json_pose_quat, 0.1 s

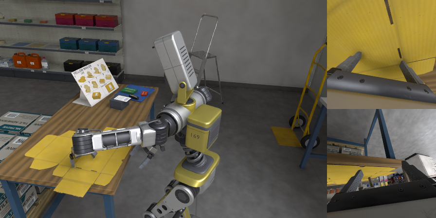R 235 144 847, 34 62 -70, -88 48 0, 110. L 497 287 817, 25 -7 -97, 27 96 0, 110. Base. Camera -433 944 1723, 47 -74 -48, -84 -54 3
{"right": {"position": [0.235, 0.144, 0.847], "rotation": [0.332, -0.472, 0.793, 0.195], "gripper": 0.110}, "left": {"position": [0.497, 0.287, 0.817], "rotation": [0.130, 0.136, 0.982, -0.017], "gripper": 0.110}, "base": [0.000, 0.000, 0.000]}

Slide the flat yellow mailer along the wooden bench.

{"right": {"position": [0.235, 0.144, 0.846], "rotation": [0.331, -0.471, 0.794, 0.195]}, "left": {"position": [0.457, 0.314, 0.805], "rotation": [0.082, 0.128, 0.988, -0.010]}}
